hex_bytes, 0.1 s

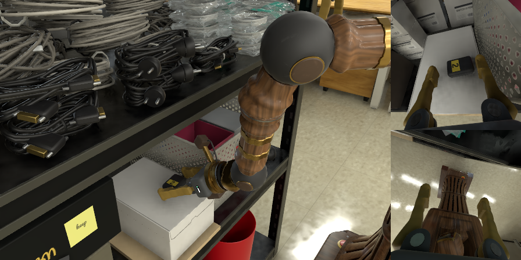R 313 209 819, 0 100 0, 63 0 78, 100. L -52 520 637, -73 50 47, 54 0 84, 79. Camera 662, -1 51 86, 100 1 0

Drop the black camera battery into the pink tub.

80080080080080080000080680B8028157FF7EB9AF
